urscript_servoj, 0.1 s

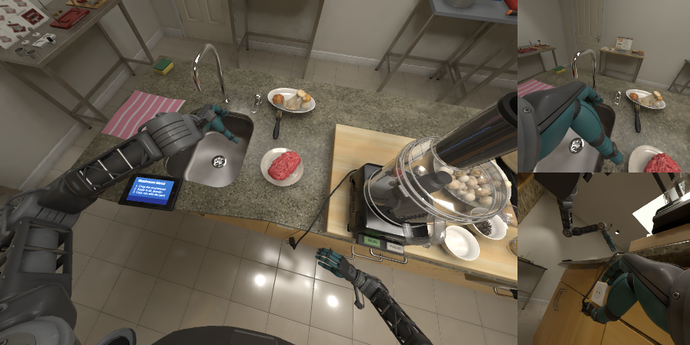R joints -16 43 -34 62 -13 82 40, 230 -255 770, 22 85 -48, 37 38 85, 58, tips 15 11 124, 21 83 125, 4 84 125, -12 85 121. L joints 49 54 -49 125 35 -74 103, 563 161 1161, 31 -53 -79, -86 -51 0, 96, tips 15 12 123, 21 -104 125, 4 -106 126, -13 -107 122. Torso joints 457. Base. Camera 219 10 1598, 41 7 -91, 17 -99 0
servoj([-0.2787, 0.7481, -0.5958, 1.0819, -0.2295, 1.4324, 0.7065]) # right
rq_move(102) # right
set_thumb([0.015, 0.011, 0.124]) # right
set_index([0.021, 0.083, 0.125]) # right
set_middle([0.004, 0.084, 0.125]) # right
set_ring([-0.012, 0.085, 0.121]) # right
servoj([0.8572, 0.9500, -0.8517, 2.1804, 0.6175, -1.2897, 1.7913]) # left
rq_move(0) # left
set_thumb([0.015, 0.012, 0.123]) # left
set_index([0.021, -0.104, 0.125]) # left
set_middle([0.004, -0.106, 0.126]) # left
set_ring([-0.013, -0.107, 0.122]) # left
set_torso([0.457])
set_base([0.000, 0.000, 0.0000])

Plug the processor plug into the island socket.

servoj([-0.1932, 0.6287, -0.6258, 0.9610, -0.2506, 1.4498, 0.6916]) # right
rq_move(119) # right
set_thumb([0.015, 0.014, 0.124]) # right
set_index([0.021, 0.080, 0.125]) # right
set_middle([0.004, 0.081, 0.125]) # right
set_ring([-0.012, 0.080, 0.121]) # right
set_index([0.021, -0.106, 0.125]) # left
set_base([0.000, 0.000, 0.0001])
